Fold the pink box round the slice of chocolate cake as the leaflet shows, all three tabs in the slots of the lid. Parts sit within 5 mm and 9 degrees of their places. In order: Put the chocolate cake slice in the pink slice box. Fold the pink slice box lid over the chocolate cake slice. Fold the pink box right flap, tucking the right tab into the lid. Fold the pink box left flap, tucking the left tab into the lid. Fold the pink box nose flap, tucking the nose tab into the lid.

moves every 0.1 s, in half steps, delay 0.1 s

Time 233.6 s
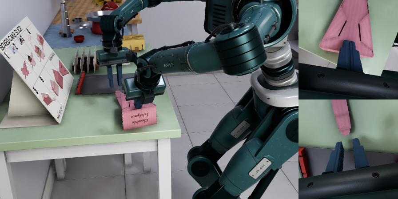C523 R470627584503600493406500465019e503559653 L490620525478578558594500535000e545553436

R505530487477500491497
R506494479481500494500
R509460473485500495497
R513444468491500496500
R514446462496500497497
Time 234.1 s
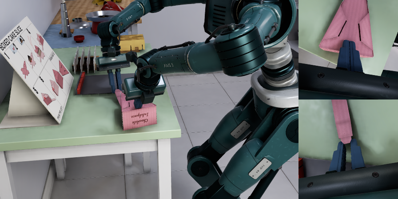C523 R471630580510596473406500465011e505564657 L490620525478578558594500535000e545554436

R515454454500500500500
R519464449504500501497
R519474447504500501500
R519480445
R519490447502500502500
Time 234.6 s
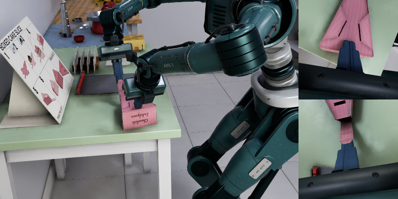C523 R476618568510596473406500465000e502559650 L490620525478578558594500535000e545554436

R518496453504500503500
R514504462507500504500
R508512473511500504500
R506518481515500505500
R504516491515500505500
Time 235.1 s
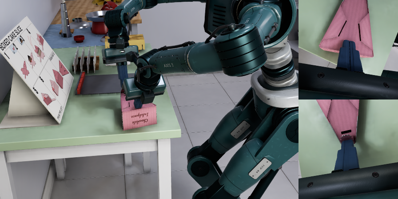C523 R480618556508597479406500465000e498557639 L490620525478578558594500535000e545554436

R496500507500500500500
R489482526485500495500
R486476538477500491500
R487478536473500491500
R487484536474500489500
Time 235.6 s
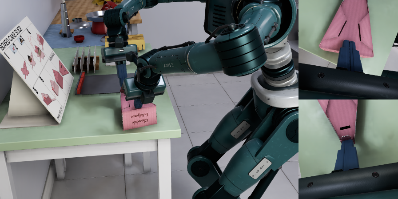C523 R479616560509596475406500465000e499558644 L490620525478578558594500535000e545554436

R484488538474500489500
R486494540473500491500
R487496536473500491500
R491498523483500494500
hold
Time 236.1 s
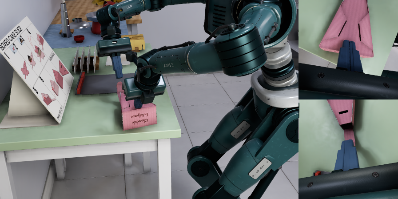C523 R475613570518586452406500465000e506565659 L490620525478578558594500535000e545554436

hold
hold
hold
hold
R499514504
R499526506500498498500
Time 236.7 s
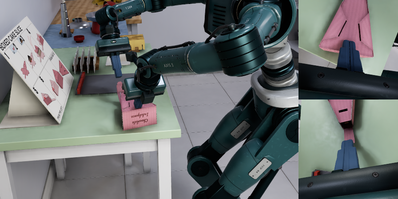C523 R475613571518585450406499465000e507565660 L490620525478578558594500535000e545554436

R502528498
R504524489500500500500
R504530491504500503500
R500536498507500504500
R499538504517500506500
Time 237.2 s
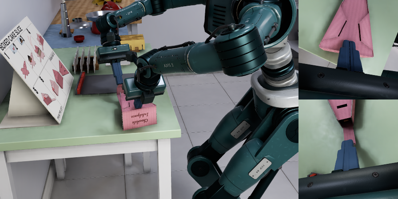C523 R475620570519585451407500464000e507569659 L490620525478578558594500535000e545554436

R496536507527500509500e484480476
R496530509532500513500
R495524513532500513500
R494526519534500511500
R492534521534500511500
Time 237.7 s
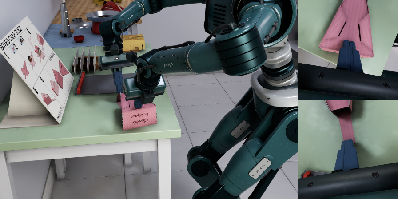C523 R474628572510595472407499464000e503564653 L490620525478578558594500535000e545553436

R493526515534500513500
R496524511530500512500
R496520507519500508500
R497514505
R497512504502500500500
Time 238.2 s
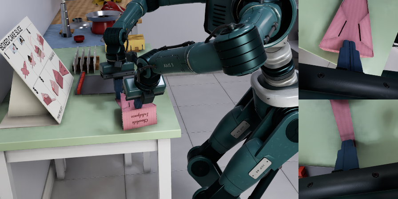C523 R473635576500600499407500464000e500562644 L490620525478578558594500535000e545554436

R499512504
R500512502
R500508502500504500500
R500486502500518498500
R500464502500536498500
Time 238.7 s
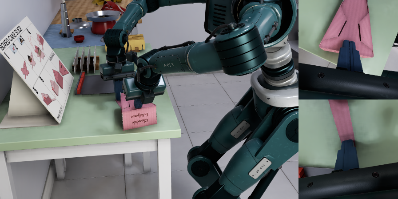C523 R473636576500600500406500465000e500562644 L490620525478578558594500535000e545553436

R498454500500562500500
R498462500500582500524
R500470500500592500500
R500474498500594500500
R500484498500594500500e498488498
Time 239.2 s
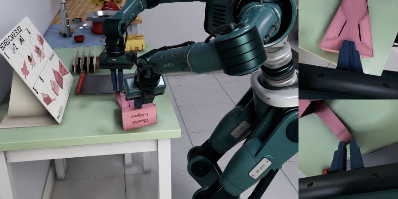C523 R472627577500600500403500525013e500558645 L490620525478578558594500535000e545554436

R500492498498594500500
R500494498498594500500
R500494500500588498500
R500496500500556498500
R500500500500520500500
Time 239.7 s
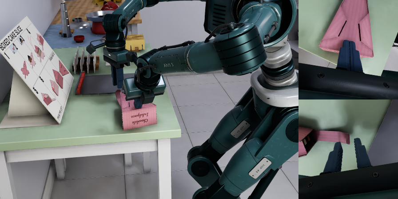C523 R473624577500600499456501590024e500557646 L490620525478578558594500535000e545553436

hold
hold
R499526496495500497497
R500546492487502495500
R502540488481502494500
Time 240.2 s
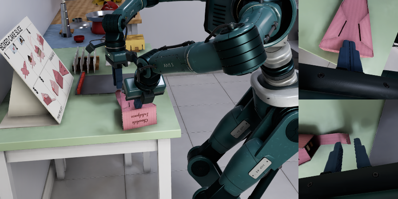C523 R473625576501600498464502593021e500558646 L490620525478578558594500535000e545553436

R503514484479502494500
R507490477477500491500
R510470471477500491500
R513464468485500495500
R513464466492500498500
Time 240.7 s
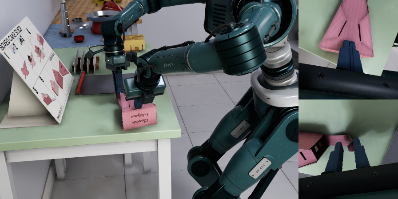C523 R474627571508597479467523591021e502564650 L490620525478578558594500535000e545553436

R512466462
R512472460
R515480458508500502500
R514488460515500505497
R511494464519500506500
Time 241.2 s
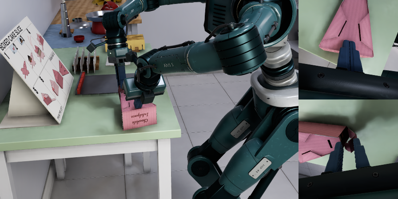C523 R478619561508597477467524591021e500561643 L490620525478578558594500535000e545553436

R510498469521500506500
R509500475519500508497
R506502481517500507500
R502506490513500505497
R500506498509500504500
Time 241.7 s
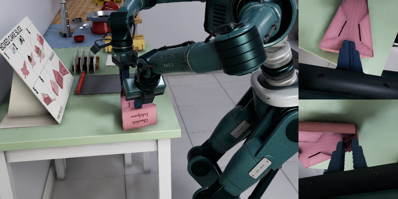C523 R481619553502600495466505594015e497556629 L490620525478578558594500535000e545553436

R500504502506500501497
R500502500
hold
hold
hold
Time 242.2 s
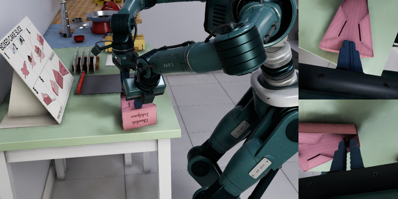C523 R481619553500600500466500594008e497555626 L490620525478578558594500535000e545553436

R500502500
R500504500
R500506498
R501506496
R502504492
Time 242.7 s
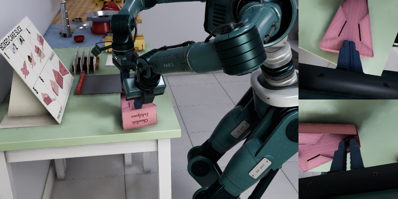C523 R481620553500600500466500594008e497556626 L490620525478578558594500535000e545553436

R504506493
R501508494
R500508498
R500506498
hold
